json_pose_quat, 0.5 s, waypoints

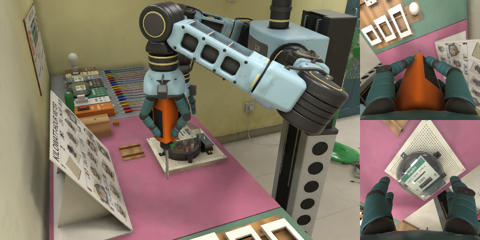R 369 33 148, -1 0 -100, -49 -87 1, 112, tips 18 -66 131, 19 67 131, -19 67 131, -19 -66 131. L 433 388 302, 0 0 -100, 100 -9 0, 19, tips 19 17 130, 19 -18 130, -19 -17 130, -19 17 130. Base. Camera 447 973 612, -7 -89 -45, -100 8 -1
{"right": {"position": [0.369, 0.033, 0.148], "rotation": [0.003, 0.967, -0.255, -0.006], "gripper": 0.112, "thumb": [0.018, -0.066, 0.131], "index": [0.019, 0.067, 0.131], "middle": [-0.019, 0.067, 0.131], "ring": [-0.019, -0.066, 0.131]}, "left": {"position": [0.433, 0.388, 0.302], "rotation": [0.001, 0.737, 0.676, 0.002], "gripper": 0.019, "thumb": [0.019, 0.017, 0.130], "index": [0.019, -0.018, 0.130], "middle": [-0.019, -0.017, 0.130], "ring": [-0.019, 0.017, 0.130]}, "base": [0.000, 0.000, 0.000]}

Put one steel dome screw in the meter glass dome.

{"right": {"position": [0.364, -0.027, 0.158], "rotation": [0.003, 0.944, -0.330, -0.007], "gripper": 0.080, "thumb": [0.018, -0.046, 0.131], "index": [0.019, 0.046, 0.132], "middle": [-0.019, 0.048, 0.132], "ring": [-0.019, -0.047, 0.131]}, "left": {"position": [0.433, 0.387, 0.302], "gripper": 0.005, "thumb": [0.017, -0.010, 0.116], "index": [0.022, 0.025, 0.098], "middle": [-0.016, 0.025, 0.098], "ring": [-0.016, -0.026, 0.099]}}
